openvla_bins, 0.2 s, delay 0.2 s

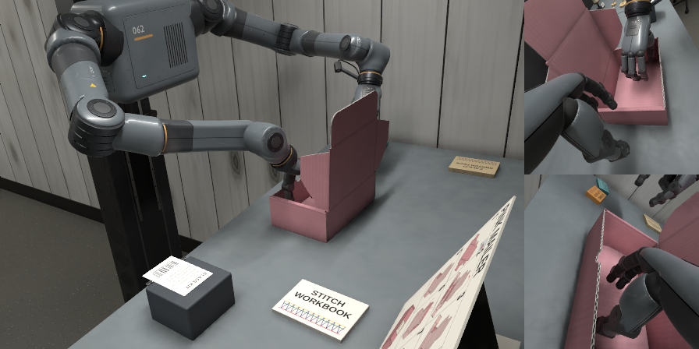R 104 61 1212, 9 90 43, 84 -30 45, 57, tips 16 10 123, 27 83 124, 6 84 125, -16 84 121. L 247 -102 1298, -9 88 46, 13 -44 89, 33, tips 17 -12 124, 27 -80 125, 6 -44 75, -13 -40 67. Base. Camera 627, -8 -90 -43

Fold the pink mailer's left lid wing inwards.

129 128 128 128 128 128 150 128 128 128 128 128 128 128 128 128 128 128 128 128 128 128 128 128 128 88 128 128 128 128 128 128 128 128 128 128 128 128 128 128 128
